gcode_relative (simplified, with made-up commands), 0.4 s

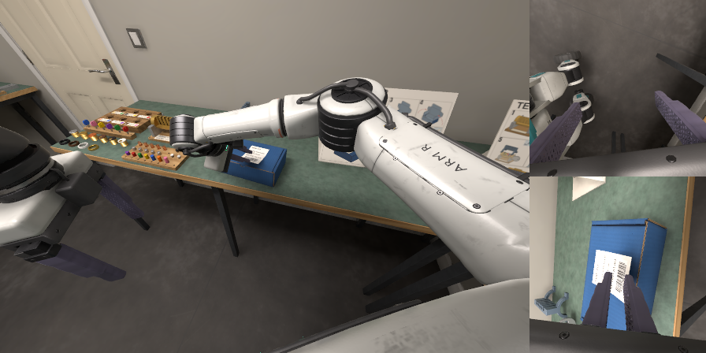R 622 -85 969, 49 -53 -70, -57 42 -71, 18. L 365 196 1019, -1 -12 -99, 100 -5 -1, 112. Base. Head -15 45. Camera 148 -21 1344, 68 -18 -71, -26 -97 0

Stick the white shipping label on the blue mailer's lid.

T1 G91 G1 X-0.6 Y0.6 Z0.1 A0.2 B-0.2 C0.2 S18.3
